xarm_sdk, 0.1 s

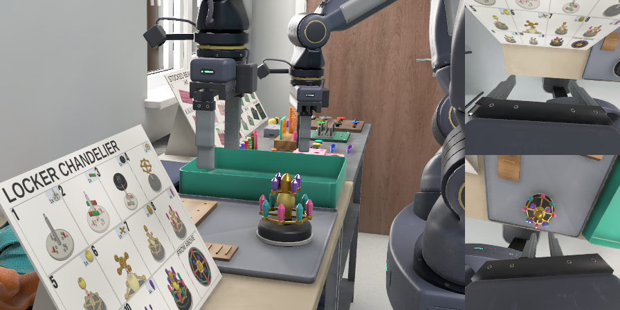R 362 -181 200, 0 0 -100, 31 -95 0, 23. L 400 280 281, 0 0 -100, 0 -100 0, 110. Base. Camera 167 1071 461, 26 -94 -22, -96 -27 2
right.set_servo_cartesian([362.3, -180.5, 200.0, 179.8, -0.2, 17.9])
right.set_gripper_position(181)
left.set_servo_cartesian([399.7, 280.0, 280.9, 180.0, 0.1, 0.0])
left.set_gripper_position(850)
base.move(0.0, 0.0, 0.0)

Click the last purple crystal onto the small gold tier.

right.set_servo_cartesian([350.4, -173.0, 221.4, 179.8, -0.2, 9.4])
right.set_gripper_position(490)
left.set_servo_cartesian([399.9, 280.0, 280.9, 180.0, 0.1, 0.0])
base.move(-0.1, -0.1, 0.0)
